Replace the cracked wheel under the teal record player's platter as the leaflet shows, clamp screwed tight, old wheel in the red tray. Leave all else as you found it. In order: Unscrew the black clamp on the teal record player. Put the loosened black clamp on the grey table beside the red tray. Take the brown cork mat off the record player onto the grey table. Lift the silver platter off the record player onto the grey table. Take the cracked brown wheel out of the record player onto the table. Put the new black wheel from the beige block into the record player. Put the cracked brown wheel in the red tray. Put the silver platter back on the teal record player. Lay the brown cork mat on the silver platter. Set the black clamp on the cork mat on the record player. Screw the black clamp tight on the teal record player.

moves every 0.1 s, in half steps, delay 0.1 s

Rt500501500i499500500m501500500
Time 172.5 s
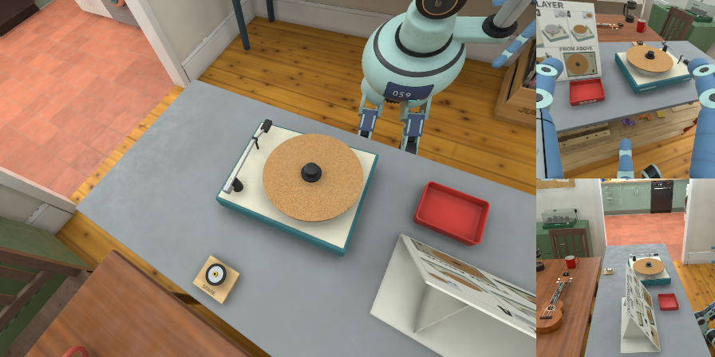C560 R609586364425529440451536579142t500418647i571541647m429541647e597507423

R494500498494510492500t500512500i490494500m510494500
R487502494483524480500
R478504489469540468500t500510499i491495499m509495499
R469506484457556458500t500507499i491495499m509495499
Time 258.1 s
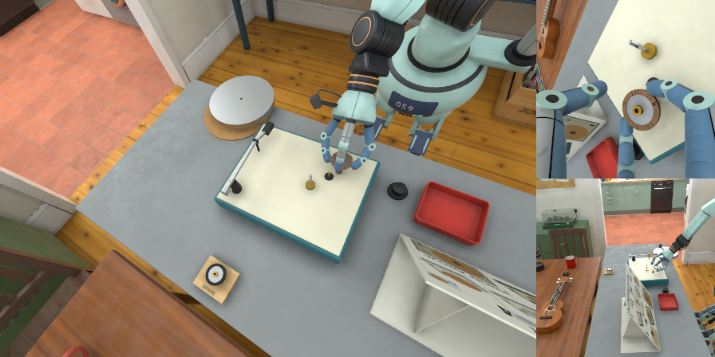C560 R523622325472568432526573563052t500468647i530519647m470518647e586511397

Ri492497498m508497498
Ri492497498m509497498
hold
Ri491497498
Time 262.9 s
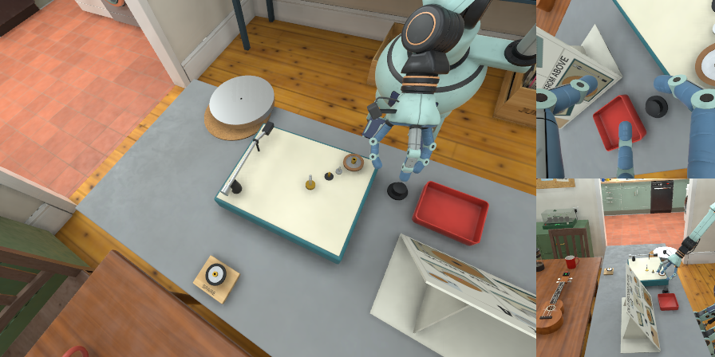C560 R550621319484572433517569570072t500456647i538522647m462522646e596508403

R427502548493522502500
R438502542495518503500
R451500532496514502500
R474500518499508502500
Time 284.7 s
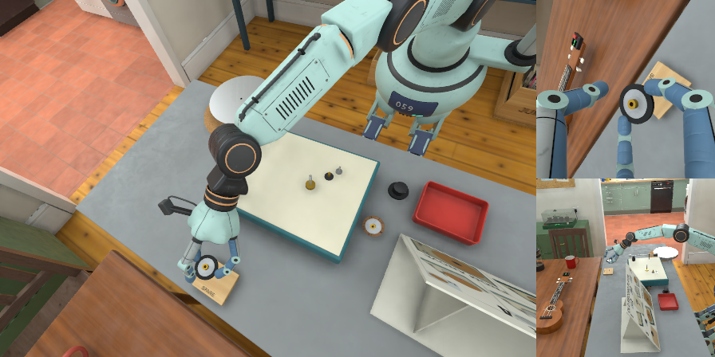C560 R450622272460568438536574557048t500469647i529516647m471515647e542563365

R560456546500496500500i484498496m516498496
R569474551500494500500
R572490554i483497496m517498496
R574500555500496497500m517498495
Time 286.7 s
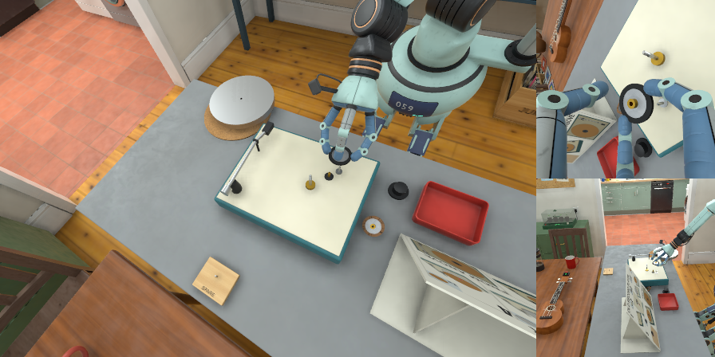C560 R523615326471566430527576560048t500469647i529516647m471516647e591509401

R503542500i477497492
R500530500
R500514500m524497492
hold
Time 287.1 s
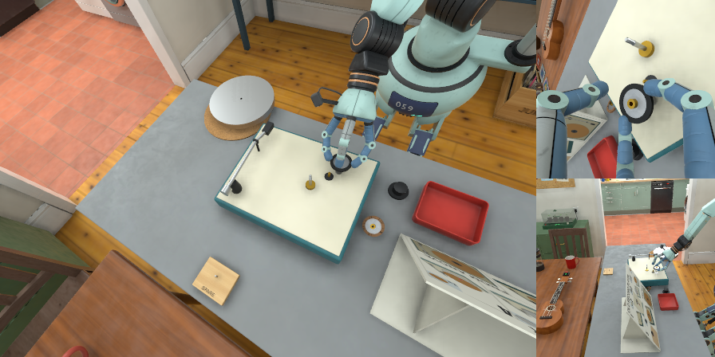C560 R523624327471566430527575560048t500469647i529516647m471516647e585511397

Ri476497492
Ri476497491m525497491
R500502500
R500508500
R500512500m526497491
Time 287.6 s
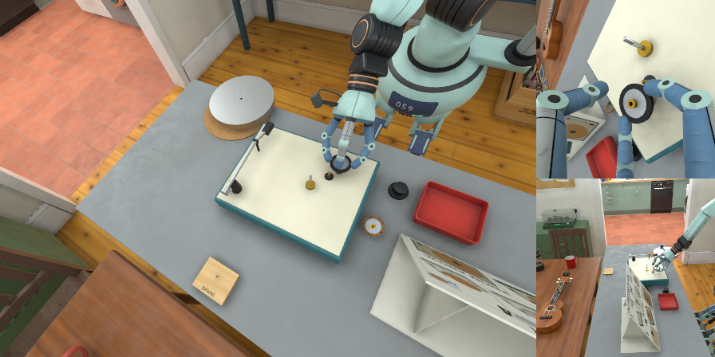C560 R523624327471566430527575560048t500469647i528516647m471516647e585511397

R500512500i475497491
R500510500m526497490
hold
Rm527496490
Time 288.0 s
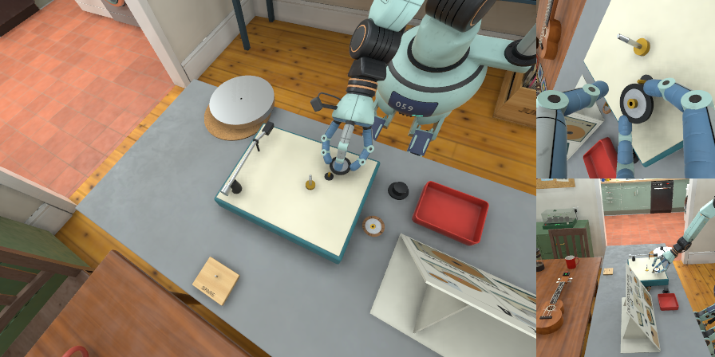C560 R523627327471566430527575560048t500469647i529516647m471516647e583512395

Ri474497491
Ri474497490
R500504500m527496490
R500510500i473497490m528496490
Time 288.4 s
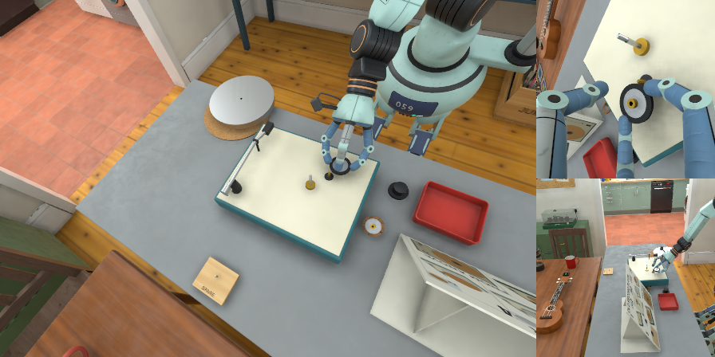C560 R523627327471566430527575560048t500469647i529516647m471516647e583512395

R500516500
R500518500m528496489
R500512500
R500506500i472497490m529496489
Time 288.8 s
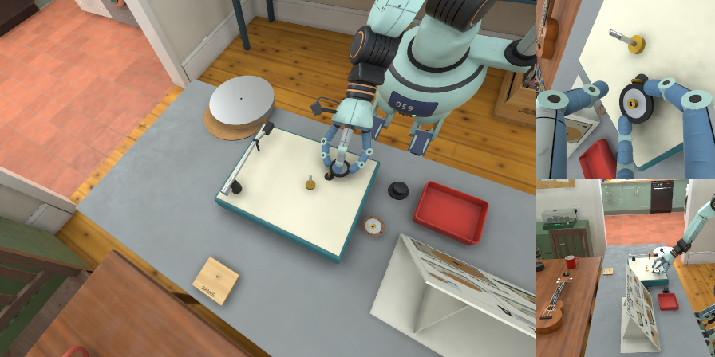C560 R523630327471566430527575560048t500469647i529516647m471516647e580513393

hold
Ri472497489
hold
Rt500488500i482503493m519503492
Rt500485500i486506494m515506494
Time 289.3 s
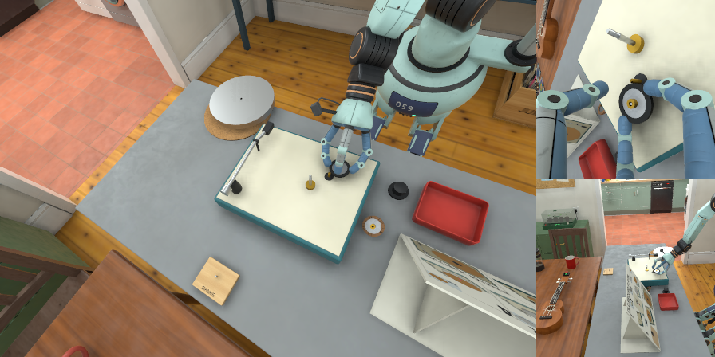C560 R523630327471566430527575560048t500469647i528516647m471516647e580514393

Ri488507495m513507494
Ri490506496m510505496
Ri494504497m508504497
Ri510501502m493503502
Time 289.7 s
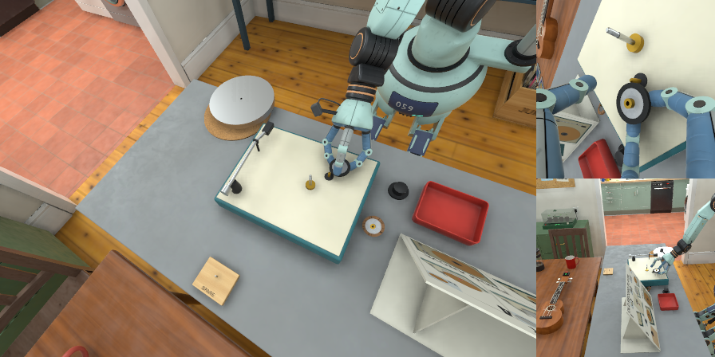C560 R523631327471566430527575560055t500455647i519525642m481524642e580514393

Ri517499504m485500504
Ri517497504m482498504
Ri512498502m486498502
Rm492499501
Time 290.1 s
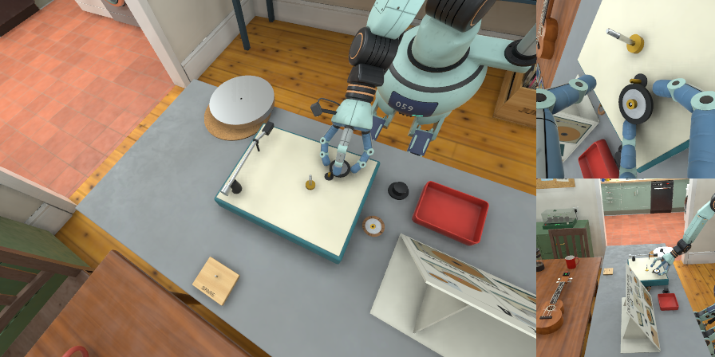C560 R523631327471566430527575560070t500454647i535523646m466524646e580514393

hold
hold
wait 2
R503478500
R505460497
